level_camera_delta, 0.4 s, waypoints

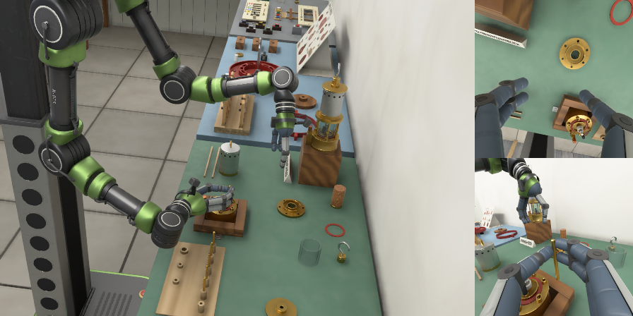R 40 891 1214, 84 1 54, 54 0 -84, 1, tips 0 -8 145, 12 9 147, -12 10 146. L 203 880 1411, 0 100 0, 10 0 -99, 74, tips 0 46 145, 12 -45 147, -12 -45 146. Base. Camera 1901, 4 54 84, 100 -8 0

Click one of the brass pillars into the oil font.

R516519582500480500499t500512494i500489495m500491496 L500500500500500500501t500500500i500500500m500500500
